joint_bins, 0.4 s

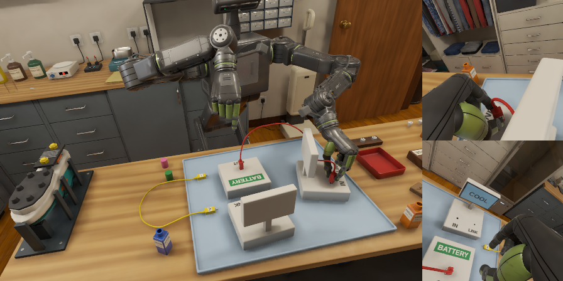R joints 110 45 -82 106 -106 101 -102, 488 -196 239, 0 1 -100, 93 -37 0, 17, tips 15 24 124, 15 69 126, 7 43 74, -10 40 66, -22 39 60. L joints 86 21 -89 81 40 -65 100, 650 42 77, 29 -33 -90, -92 -37 -16, 1, tips 17 -34 124, 16 -56 126, 6 -45 63, -10 -43 56, -22 -42 51. Torso joints 345. Base. Camera 1064 -431 612, -79 22 -57, 33 94 -9

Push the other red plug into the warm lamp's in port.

128 128 128 127 128 128 128 44 128 128 128 128 128 128 128 128 128 128 128 128 128 128 128 125 128 127 127 125 130 129 0 127 126 126 128 130 126 128 128 128 128 128 128 128 128 128 128 128 128 128
